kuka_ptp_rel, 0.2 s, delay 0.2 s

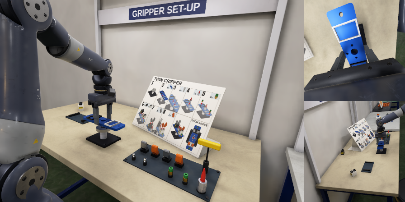R joints -17 16 93 0 71 108, 423 114 97, -1 0 -100, -100 1 1, 58. Torso joints 406. Base. Camera -42 -423 373, 82 51 -26, 54 -84 5

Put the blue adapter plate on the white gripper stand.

PTP_REL {A1 0.22, A2 0.49, A3 0.42, A4 0.50, A5 -0.86, A6 -0.38}
GRIP(47.8)
